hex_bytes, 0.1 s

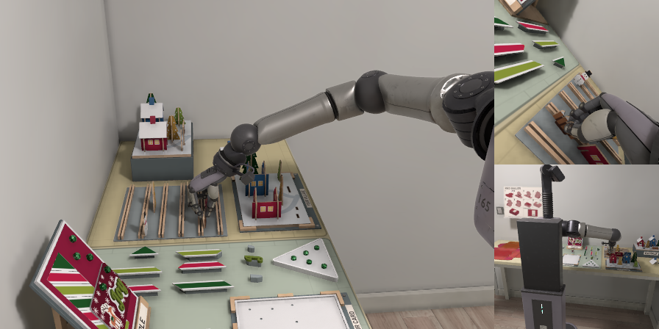R -93 583 964, 0 100 0, -100 0 -9, 0, tips 13 32 104, 20 45 106, 6 44 106, -9 34 53. Base. Camera 614, 1 43 90, 100 -1 0

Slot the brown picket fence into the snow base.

800800800800800800FFF800800800800800800800800800800800800800800800
